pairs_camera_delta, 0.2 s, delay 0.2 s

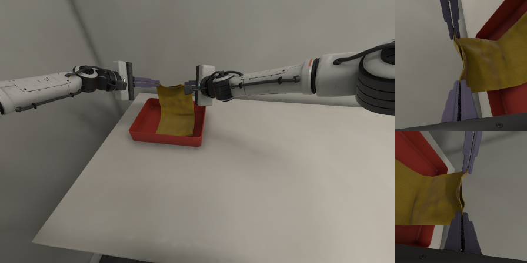R -40 -193 649, -45 -28 85, 5 -96 -28, 3. L -178 -205 664, 61 -19 77, -5 96 28, 3. Base. Head 0 45. Camera 1305, 0 -71 -71

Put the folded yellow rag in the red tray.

R: position x=+1 y=+1 z=+7 rotation rx=-1.0 ry=-1.0 rz=-0.4 grip=-2 | L: position x=+1 y=+3 z=+7 rotation rx=-1.5 ry=-0.4 rz=+0.4 grip=-3 | head pan=-0.1 tilt=+0.0
